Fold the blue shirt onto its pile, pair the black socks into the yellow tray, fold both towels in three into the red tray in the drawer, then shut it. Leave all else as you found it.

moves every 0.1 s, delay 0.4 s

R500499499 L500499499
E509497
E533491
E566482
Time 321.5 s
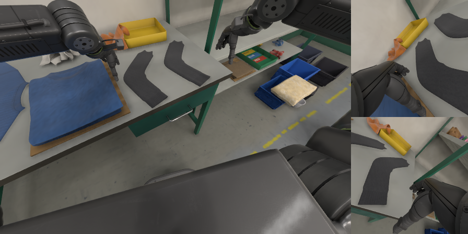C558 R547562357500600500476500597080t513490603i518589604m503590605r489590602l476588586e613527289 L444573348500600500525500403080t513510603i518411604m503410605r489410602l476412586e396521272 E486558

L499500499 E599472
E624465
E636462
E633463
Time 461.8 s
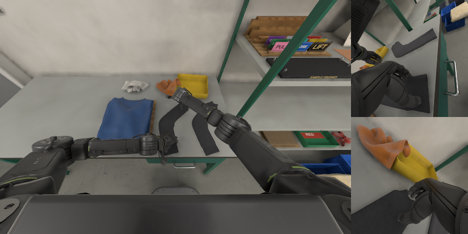C555 R515650381500600500542500591050t512508605i518571605m504570605r490571602l477573592e551592300 L495649307500600500429500429049t512491604i518430605m503430605r489429603l476428592e404594280 E500554

R500504499 L500505499
hold
hold
Lt500501500
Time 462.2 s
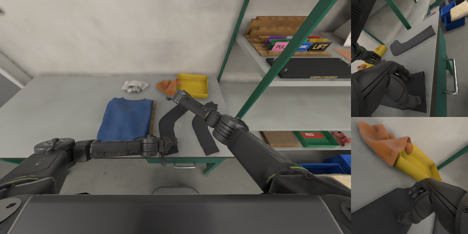C555 R515654381500600500542500591050t512508605i518571605m504570605r490571602l477573592e550592300 L495653307500600500429500429049t512491604i518430605m503430605r489429603l476428592e405596279 E500554

Rm499500500
Rt501500500 Lm500499501
Rt501502500i500498500m500498500r500498500l500499500 Lt500498500i500502500m500501500r500502500l501502500
Rt501505500i500495500m500495500r500495500l500496500 Lt500494500i500505500m500505500r500505500l501505500
Rl500496500
Ri500495500m500495500r500495500l500496500 Li500505500r500505500l500505500
Rt500505500i500495500m500495500r500495500l500496500 L500502500i500505500m500505500r500505500l500505500
Ri500495500m500495500r500495500l500496500 Lt500495500i500505500r500506500l500505500
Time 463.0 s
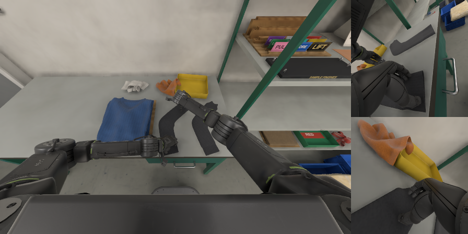C555 R515654381500600500542500591050t512508604i517571605m503570605r490571602l477573592e549592300 L495654307500600500429500429049t512492604i517429605m503430605r489429603l476428592e405596280 E500554

Rt500505500i500495500m500495500r500495500l500496500 Li500505500m500505500r500506500l500505500
Rt500505500i500495500m500495500r500495500l500496500 Lt500495500i500505500m500504500r500506500l500505500
Ri500495500m500495500r500495500l500496500 Lt500495500i500505500m500504500r500506500l500505500
Rt501505500i500495500m500495500r500495500l500496500 Lt500494500i500505500m500505500r500506500l500505500
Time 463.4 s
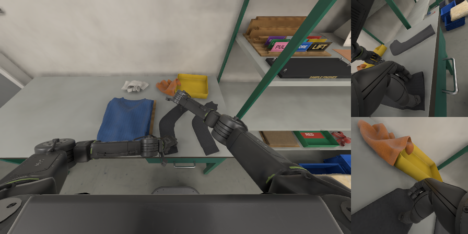C555 R515654381500600500542500591043t512510604i517566605m503566605r490565602l477568592e549592300 L495654307500600500429500429043t512489604i517434605m503434605r489435603l477434592e405596280 E500554

Rt501506500i500495500m500495500r500495500l500496500 Lt500499500i500506500r500506500l500505500
Ri500494500m500495500r500495500l500495500 Li500506500m500505500r500506500l500505500
Rt500506500i500494500m500495500r500495500l500495500 Li500507500m500505500r500506499l500505500
Rt500507500i500494500m500495500r500495500l500495500 Li500507499m500505500r500506499l500505500
